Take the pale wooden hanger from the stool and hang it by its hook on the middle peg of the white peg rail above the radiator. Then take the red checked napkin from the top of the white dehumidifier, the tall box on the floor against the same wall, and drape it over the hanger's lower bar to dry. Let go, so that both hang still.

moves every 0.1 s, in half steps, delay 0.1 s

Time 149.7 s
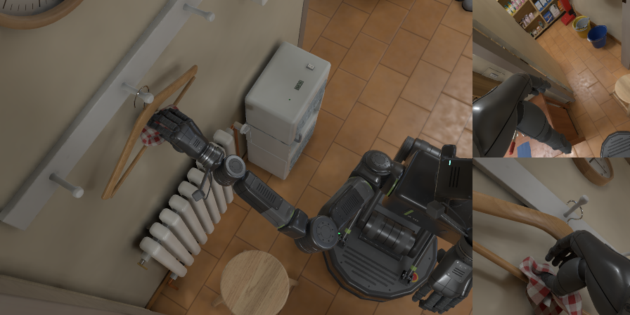C569 R437767376417519552484402510021t515530624i521567626m504566625r487563622l471567609e542816314 L595763280505600508553491585096t515512623i521394624m504394625r487393622l472396602e659770298

R504496501499500498500t500490501
Rt500491501i500499500
R502496501498500499500
R502498501t500492502
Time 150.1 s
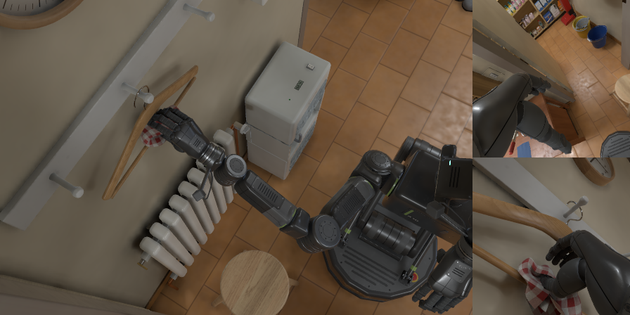C569 R437766376417520552483402510027t515526623i521568625m504568625r487568622l472570609e543814314 L595763280505600508553491585096t515512623i521394624m504394625r487393622l472396602e659770298

R504496501497500497500
Rt499493502
R504496501
Rt499495501
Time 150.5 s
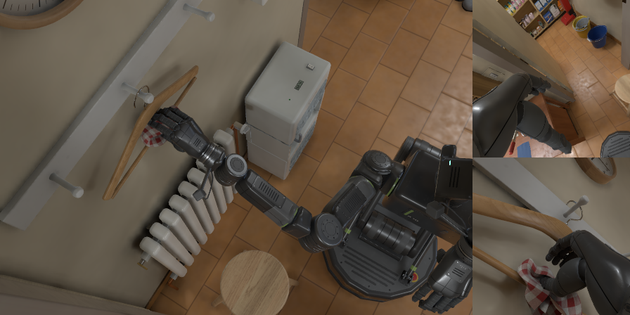C569 R438766376417522552482402512028t515524625i521567625m504568625r487568622l472570609e544812315 L595763280505600508553491585096t515512623i521394624m504394625r487393622l472396602e659770298

R502498499499500498500
hold
Rt500496501
hold
